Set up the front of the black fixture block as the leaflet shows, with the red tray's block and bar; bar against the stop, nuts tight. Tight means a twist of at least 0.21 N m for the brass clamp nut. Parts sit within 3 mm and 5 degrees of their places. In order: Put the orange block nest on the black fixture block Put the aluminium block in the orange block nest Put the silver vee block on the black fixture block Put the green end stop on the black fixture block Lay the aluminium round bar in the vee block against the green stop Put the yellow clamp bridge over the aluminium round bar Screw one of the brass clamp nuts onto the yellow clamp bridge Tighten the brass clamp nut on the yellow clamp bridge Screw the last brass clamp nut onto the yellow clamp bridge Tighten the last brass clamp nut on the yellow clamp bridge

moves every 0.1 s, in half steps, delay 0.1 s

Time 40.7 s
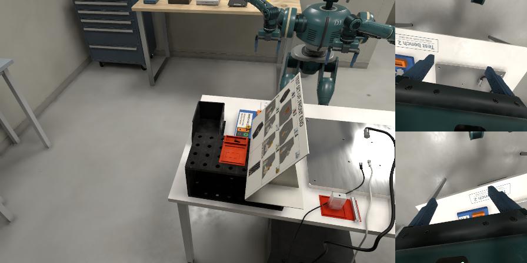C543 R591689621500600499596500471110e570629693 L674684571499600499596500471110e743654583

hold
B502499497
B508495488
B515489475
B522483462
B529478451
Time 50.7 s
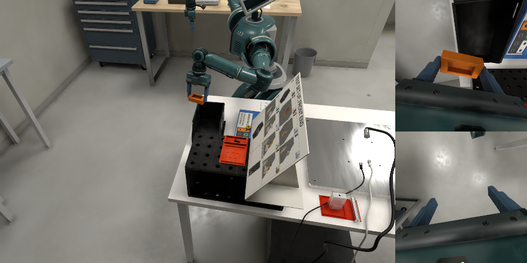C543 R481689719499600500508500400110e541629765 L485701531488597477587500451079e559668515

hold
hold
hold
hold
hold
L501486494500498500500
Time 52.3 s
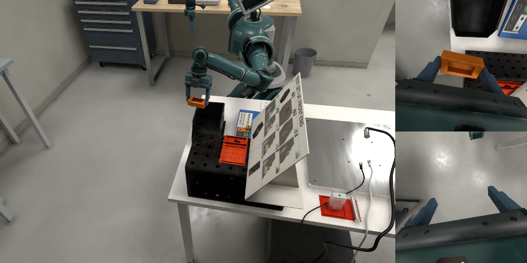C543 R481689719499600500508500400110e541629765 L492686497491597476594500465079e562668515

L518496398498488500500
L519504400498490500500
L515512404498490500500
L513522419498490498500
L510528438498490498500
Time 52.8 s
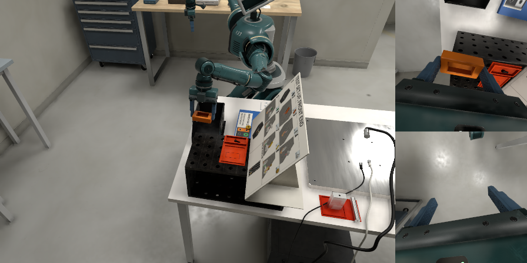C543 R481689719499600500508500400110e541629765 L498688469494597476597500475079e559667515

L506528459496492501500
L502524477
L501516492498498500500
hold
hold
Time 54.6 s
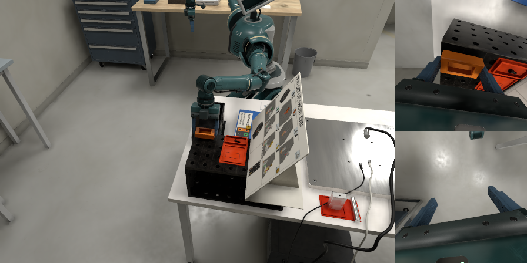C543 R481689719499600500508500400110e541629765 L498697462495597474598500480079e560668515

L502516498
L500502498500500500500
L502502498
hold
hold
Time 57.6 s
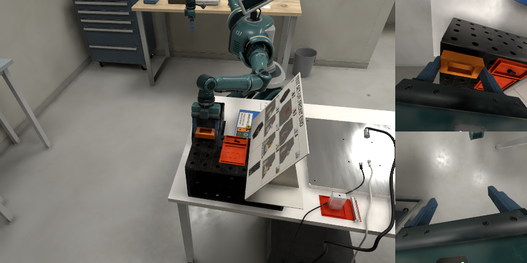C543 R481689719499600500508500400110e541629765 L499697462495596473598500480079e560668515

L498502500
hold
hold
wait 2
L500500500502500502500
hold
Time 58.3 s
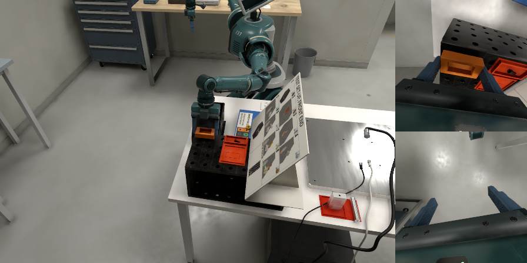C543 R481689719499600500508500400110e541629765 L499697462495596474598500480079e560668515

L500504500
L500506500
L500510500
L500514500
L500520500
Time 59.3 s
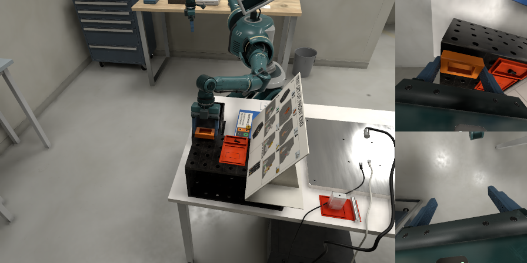C543 R481689719499600500508500400110e541629765 L499697462495596474598500480079e560668515

hold
L500500500
L500498500
L502496502
L503496504
L501498504
L500502502502500500500
L500506502
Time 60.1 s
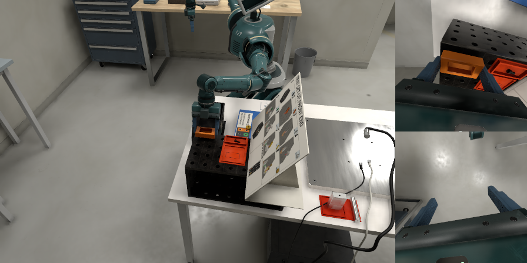C543 R481689719499600500508500400110e541629765 L499697462495597475598500480079e560668515

L500508502
L500510500
L500512500
L500510500
L500508500
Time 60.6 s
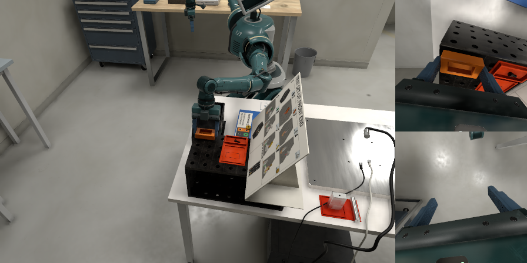C543 R481689719499600500508500400110e541629765 L499699462495597475598500480079e561669515

L500510500
L500510500
L500506500
hold
hold
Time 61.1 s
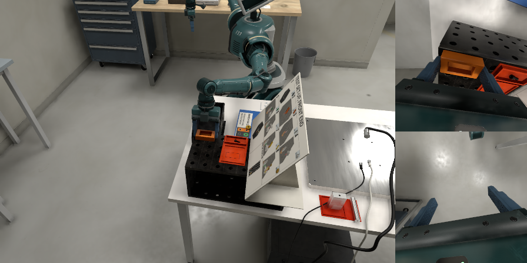C543 R481689719499600500508500400110e541629765 L499701462495597475598500480079e561669515

L500500500500500500500
hold
hold
hold
L500500500500500500514
L500500500500500500511
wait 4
L500486500
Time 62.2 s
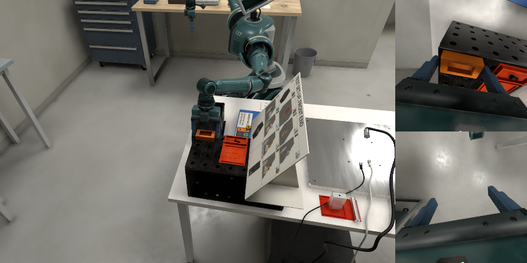C543 R481689719499600500508500400110e541629765 L499701462495597475598500480090e561669515

L500472502500498502500
L501460506500494502500
L502458514502488500500
L502458528506480499500
L505462544508472499500
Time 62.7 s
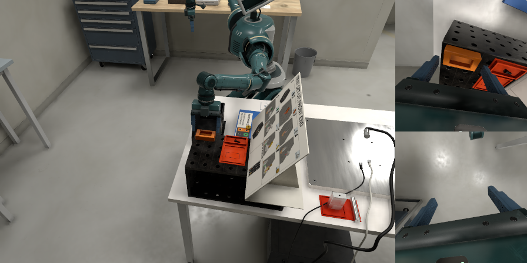C543 R481689719499600500508500400110e541629765 L499692465496597476599501487090e559667516

L504468564508466499500
L506472574508464499486
L505480568508468499500e514486502
L505486560508474501500e520472501
L507490556506476501493e520472501
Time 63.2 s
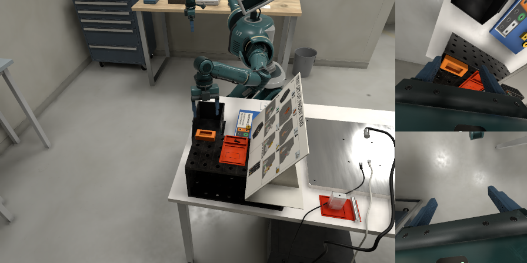C543 R481689719499600500508500400110e541629765 L500684483503599483598500518076e561663516

L506494566508474501500e525474502
L505494584511468502495e523474502
L507496594511462504500e525480502
L507500598509462505500e520490501
L505502596509462505500e514496500
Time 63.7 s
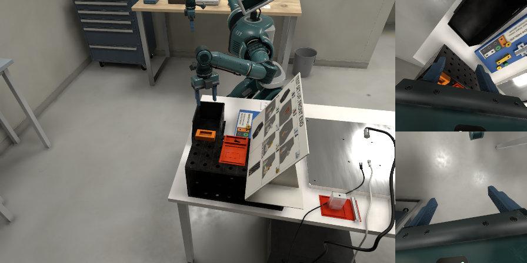C543 R481689719499600500508500400110e541629765 L501683503504600491590501544066e568658516

L503504597511462504500e508504499
L502506589511462504500e497516496
L501506581509464505500e495518497
L500506567507466505500e497518496
L500504551507470505500
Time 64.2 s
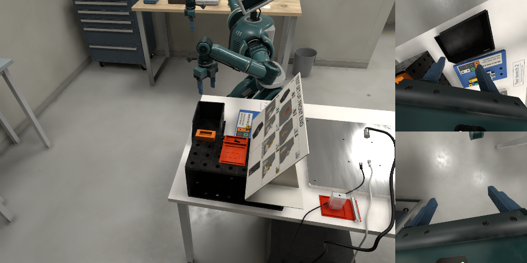C543 R481689719499600500508500400110e541629765 L502684528500600499567500574066e568661516

L499502533507478505500
L499500518505484505500
L500500510502490502500
L499500504
L498500502500500500500
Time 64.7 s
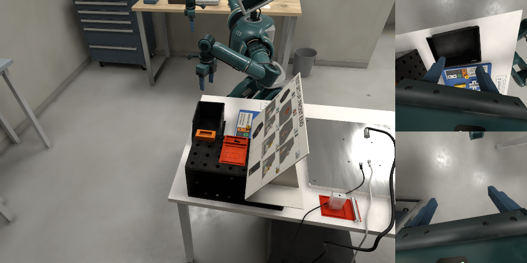C543 R481689719499600500508500400110e541629765 L502684533498600502557500582066e568662515

hold
hold
B497501500
B491502500
B482504500
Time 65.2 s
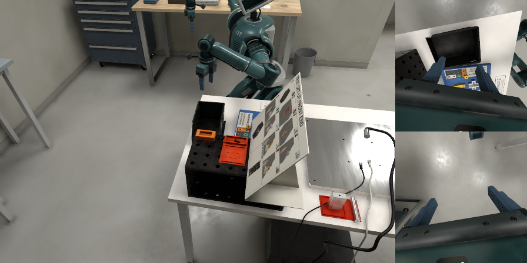C543 R482689719499600500508500400110e543629765 L502684533498600502557500582066e570662515

B472507500
B463509499
B455511499
B448512499
B443513499
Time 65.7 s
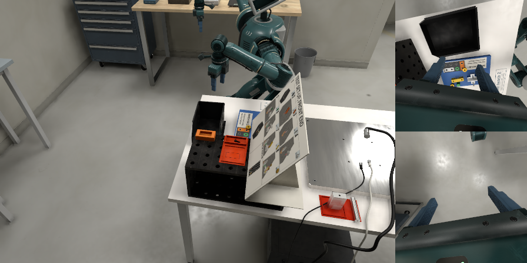C543 R504689715499600500508500400110e564629761 L524684530498600502557500582066e590662512

B439514499
B436516499
B434516499
B433516499
L500500500 B433516499
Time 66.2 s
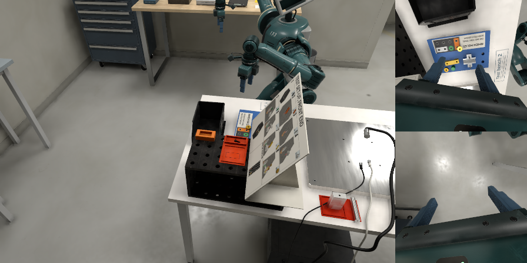C543 R536689710499600500507500400110e600629755 L556684525498600502557500582066e625662506

B436515499
B440514499
B444513499
B450512500
B457510500
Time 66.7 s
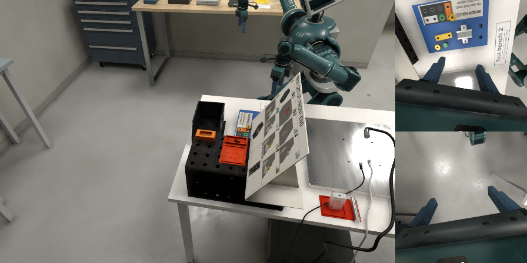C543 R570689705499600500507500400110e633629750 L589684520497600502558500582066e658662501

B464509499
B473507499
B482504500
B492502500
hold
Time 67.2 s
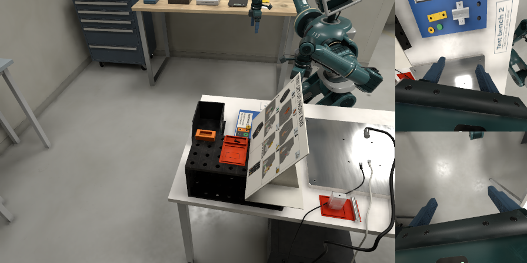C543 R586689702499600500507500400110e647629748 L605684517497600502558500582066e671662498

hold
hold
hold
hold
hold
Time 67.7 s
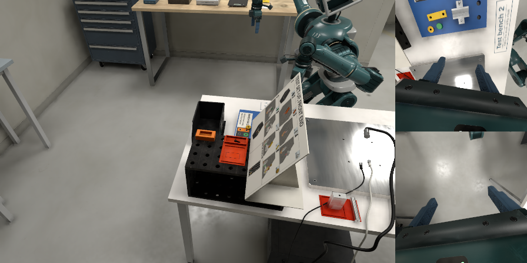C543 R586689702499600500507500400110e646629748 L604684517498600502558500582066e670662498

L504514499500494500500
L510532498500488500505
L515552496500482502500
L519566491500478502503
Re500500500 L524578486503472504500e538572498
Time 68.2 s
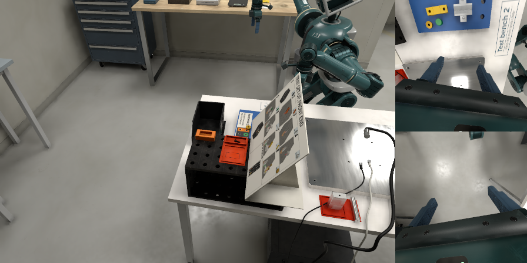C543 R586689702499600500507500400110e646629748 L608696516496600502545500589069e674672497

L531582479501466504500e553570502
L539582467501460506500e568568509
L540572461501462508500e575556514
L539560455502464510500e574540519
L542550447502464510500e576530522
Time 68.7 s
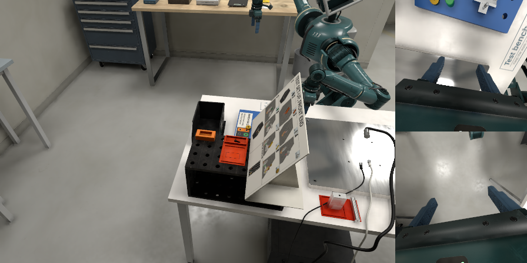C543 R586689702499600500507500400110e646629748 L617714507489599501515501599069e692688500

L539538441500464512500e573518525
L534532436498464512500e561514525
L527526431496464513500
L521520428496464511500
L514516425494464511500
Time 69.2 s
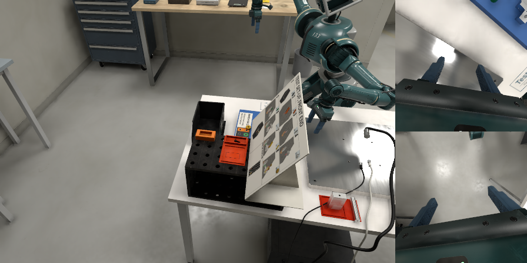C543 R586689702499600500507500400110e646629748 L626722489479598494480502598069e707692506

L508512424492464511500e509512509
L504506422492464511500e505512505
L499502419490464512500e498504500
L497500417489466510500e491500495
L495500418489466510503e485498492
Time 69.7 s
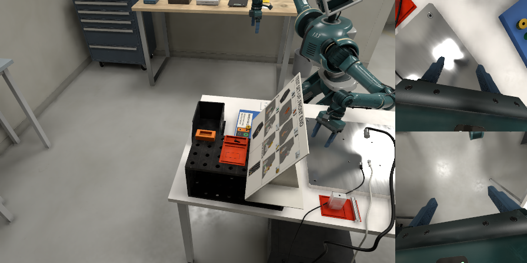C543 R586689702499600500507500400110e646629748 L627724465474594477446506584069e708694507

L495498418487464510500e485496492
L495498418488464512500e482494491
L495498420490466512496e480492489
L495498420489466510495e478492489
L495496418487464510500e474490488
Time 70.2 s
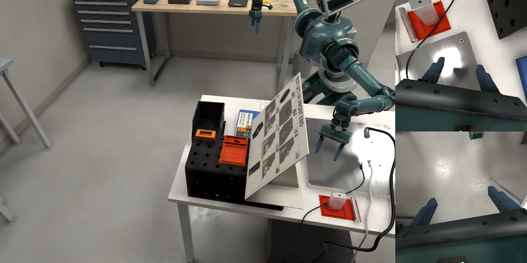C543 R586689702499600500507500400110e646629748 L627724445475589461423506564067e702692504

L497496417488464512500e471488486
L497496417488464512500e467484485
L495498418489464510500e459482484
L494498414489466510500
L496500410489468510503
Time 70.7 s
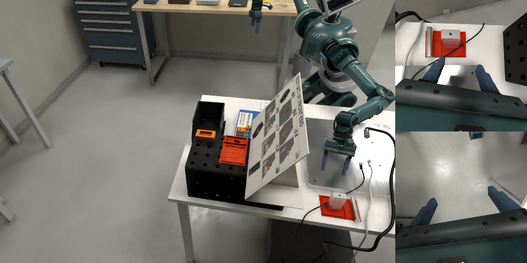C543 R586689702499600500507500400110e646629748 L626724422483582446406503534067e692687500

L494504414491476507500
L494506424493486505496
L495504442496492503500
L495502458
L495502479
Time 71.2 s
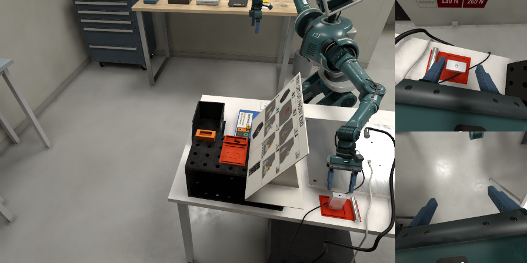C543 R586689702499600500507500400110e646629748 L625725404487579440402500521066e677677497

L497502492
hold
hold
L506514501498500500496
L512528502498498500495
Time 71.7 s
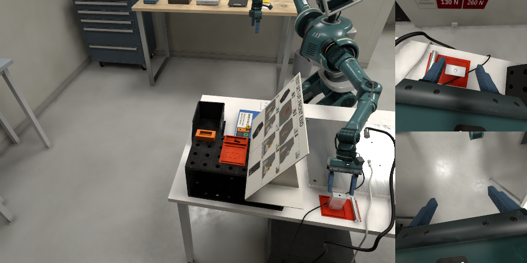C543 R586689702499600500507500400110e646629748 L625726403487579440402500521062e676677497

L512536500
L504536501
L502536502
L500534500
L500528500
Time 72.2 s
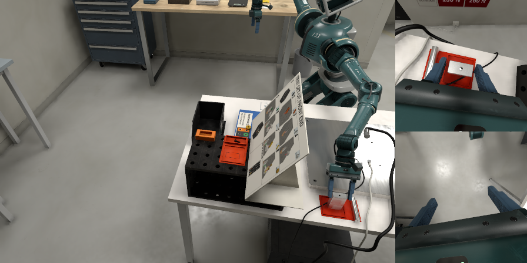C543 R586689702499600500507500400110e646629748 L627736403487578439402500520061e676677497

L498522500
L500512500
hold
hold
L500500500502500500474
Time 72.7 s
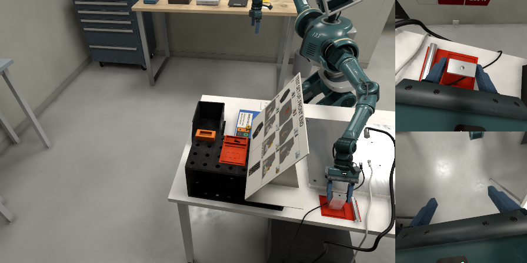C543 R586689702499600500507500400110e646629748 L627739403487579439402500520061e674677497

hold
hold
hold
hold
hold
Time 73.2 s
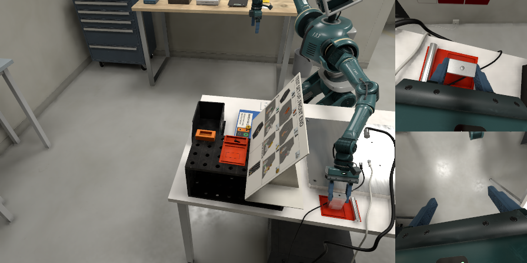C543 R586689702499600500507500400110e646629748 L627739403488579440402500520050e674677497

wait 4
L500498500
hold
hold
L498488502
L497478507
L497472517500508500500
L498466529500516500500
L496460549500524502500
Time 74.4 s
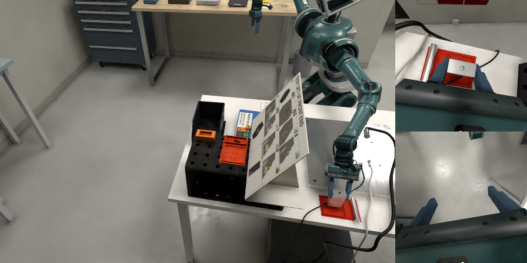C543 R586689702499600500507500400110e646629748 L627735406486579441403500524050e681680497

L493452568500530502500e581530515
L489448585500534500500
L489450595500534500500
L486454601500532500500
L482458604502530500500e546518519
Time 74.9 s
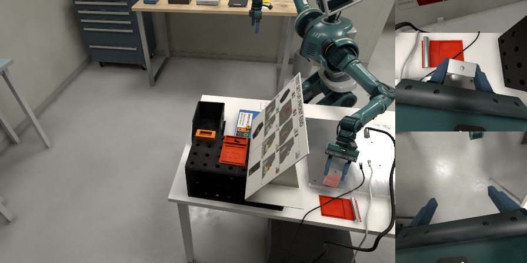C543 R586689702499600500507500400110e646629748 L625722427469579446413500550050e701687503

L478462605502528500500e535516517
L478464607502528500500e531512515
L476466607502528500500e524508512
L475468607502528500500e518506509
L473470608502528500500e511506506
